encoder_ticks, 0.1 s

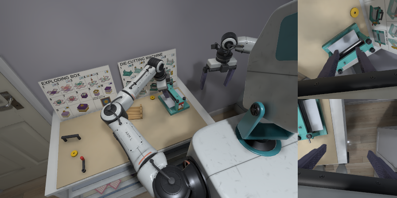R joints 113 42 -100 96 -73 94 -117, 470 -210 199, 0 0 -100, -18 -98 0, 128. L joints 87 23 -78 79 88 -80 -52, 572 31 140, 17 -31 -93, 93 -26 26, 51. Torso joints 355. Base. Camera -36 302 784, 67 -17 -73, -31 -95 -6
3331,2531,916,3142,1218,3121,722,128,3043,2307,1161,2943,3046,1143,1454,51,355,0,0,2048

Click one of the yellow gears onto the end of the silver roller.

3334,2530,917,3140,1220,3124,722,128,3017,2351,1168,2946,3056,1213,1493,51,352,0,0,2048
